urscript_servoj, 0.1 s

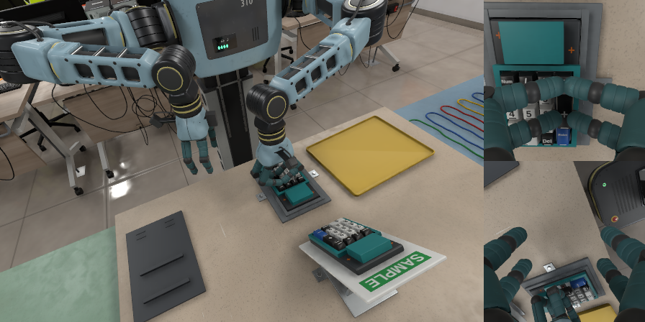R joints 117 63 -117 130 -83 80 89, 368 -216 134, 0 0 -100, -90 43 0, 70, tips 19 -43 131, 19 43 131, -19 43 131, -19 -43 131. L joints 87 3 -102 83 -102 76 -7, 465 -65 43, 18 0 -98, 0 -100 0, 0, tips 19 6 108, 19 -7 108, -19 -10 110, -19 10 109. Torso joints 701. Base. Camera 817 -248 543, -67 18 -72, 39 91 -13
servoj([2.0414, 1.1076, -2.0468, 2.2699, -1.4435, 1.4030, 1.5453]) # right
rq_move(96) # right
set_thumb([0.019, -0.043, 0.131]) # right
set_index([0.019, 0.043, 0.131]) # right
set_middle([-0.019, 0.043, 0.131]) # right
set_ring([-0.019, -0.043, 0.131]) # right
servoj([1.5169, 0.0516, -1.7832, 1.4416, -1.7802, 1.3270, -0.1294]) # left
rq_move(255) # left
set_thumb([0.019, 0.006, 0.108]) # left
set_index([0.019, -0.007, 0.108]) # left
set_middle([-0.019, -0.010, 0.110]) # left
set_ring([-0.019, 0.010, 0.109]) # left
set_torso([0.701])
set_base([0.000, 0.000, 0.0000])

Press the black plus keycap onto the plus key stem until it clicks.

set_thumb([0.019, -0.044, 0.131]) # right
servoj([1.5172, 0.0556, -1.7831, 1.4420, -1.7795, 1.3265, -0.1330]) # left
set_thumb([0.019, 0.005, 0.107]) # left
set_index([0.019, -0.005, 0.107]) # left
set_middle([-0.019, -0.006, 0.107]) # left
set_ring([-0.019, 0.007, 0.107]) # left
set_base([0.000, 0.000, 0.0002])
